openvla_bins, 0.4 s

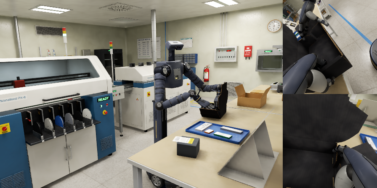R 612 153 1875, 39 82 42, 66 7 -75, 96, tips 14 -27 114, 22 121 114, 3 123 114, -13 123 111, -29 119 91. L 747 144 2051, 8 97 23, 55 -24 80, 3, tips 16 -40 122, 19 -59 124, 4 -59 124, -12 -60 120, -28 -59 109. Base. Camera 1428, -3 -98 -19

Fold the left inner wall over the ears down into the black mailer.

128 128 128 128 128 128 255 128 127 128 127 129 127 128 129 128 128 128 128 128 128 128 127 122 123 126 129 130 12 125 152 140 127 114 133 128 121 130 128 126 128 128 126 128 128 128 128
